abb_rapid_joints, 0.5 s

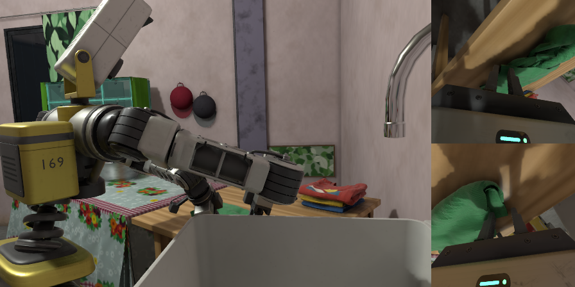R joints 59 48 -69 93 -91 90 82, 410 -208 24, -26 23 -94, -66 -75 0, 34. L joints 64 -9 -96 93 33 -101 48, 373 -120 32, 55 5 -84, 66 59 47, 20. Torso joints 307. Base. Camera -337 -827 400, 71 70 -12, 70 -71 -5
T_ROB_R: MoveAbsJ [58.7,48.2,-68.9,93.1,-90.5,90.5,82.5], vmax, fine, tool0;
T_ROB_R: g_MoveTo 33.9;
T_ROB_L: MoveAbsJ [64.2,-9.5,-95.6,93.1,32.7,-100.6,47.8], vmax, fine, tool0;
T_ROB_L: g_MoveTo 19.8;
Set_torso [307.5];
Set_base [0.0,0.0,0.0];

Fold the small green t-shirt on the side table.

T_ROB_L: MoveAbsJ [64.8,-8.3,-95.1,93.9,33.0,-100.5,47.3], vmax, fine, tool0;
T_ROB_L: g_MoveTo 6.8;
